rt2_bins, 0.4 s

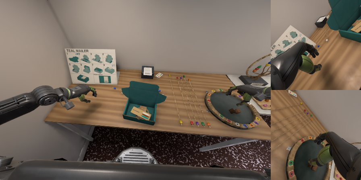R 435 -592 956, 3 -9 -100, 99 13 2, 62, tips 15 8 124, 24 85 125, 6 86 125, -10 40 66, -22 39 59. L 414 291 949, 16 -9 -98, -85 49 -18, 31, tips 15 -24 125, 24 -70 125, 6 -70 125, -10 -40 66, -21 -39 60. Base. Head 2 50. Camera 97 3 1417, 64 2 -77, 4 -100 0

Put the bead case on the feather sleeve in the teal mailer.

0 128 128 128 128 128 128 88 128 128 128 128 128 128 128 128 128 128 128 128 128 128 128 128 128 128 128 128 128 171 128 128 128 128 128 128 128 128 128 128 128 128 128 128 128 134 114 163 128 128
